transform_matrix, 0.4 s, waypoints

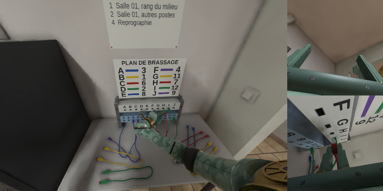R 524 -377 1010, 27 -96 0, -2 0 100, 12. L 219 349 1301, 0 -14 99, -90 -44 -6, 110. Base. Head -25 32. Camera 125 -38 1467, 77 -36 -53, -42 -91 0
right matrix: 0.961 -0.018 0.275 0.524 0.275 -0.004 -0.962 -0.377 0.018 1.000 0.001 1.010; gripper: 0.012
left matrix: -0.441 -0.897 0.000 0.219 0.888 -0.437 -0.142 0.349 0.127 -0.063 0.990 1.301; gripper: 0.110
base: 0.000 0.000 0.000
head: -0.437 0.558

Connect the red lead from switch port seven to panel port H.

right matrix: 0.960 -0.017 0.279 0.531 0.279 -0.004 -0.960 -0.380 0.018 1.000 0.001 1.010; gripper: 0.000
